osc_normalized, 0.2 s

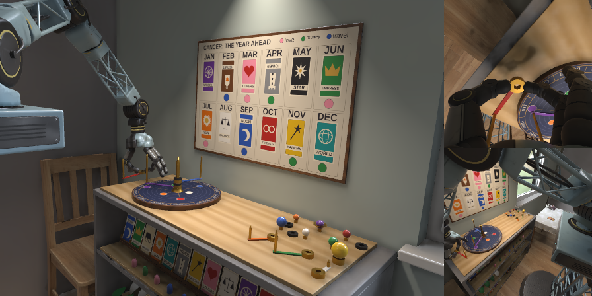R 754 322 941, 6 -9 -99, 54 -83 11, 22, tips 0 -25 157, 30 96 176, 0 20 159, -30 95 176. Camera -181 -782 1301, 80 58 -16, 59 -80 5

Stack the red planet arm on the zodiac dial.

[0.000, -0.001, 0.199, 0.000, 0.000, 0.000, 0.91, 0.000, 0.000, 0.000, 0.000, 0.000, 0.000, 0.000, 0.000, 0.000, 0.000, 0.000, 0.000]
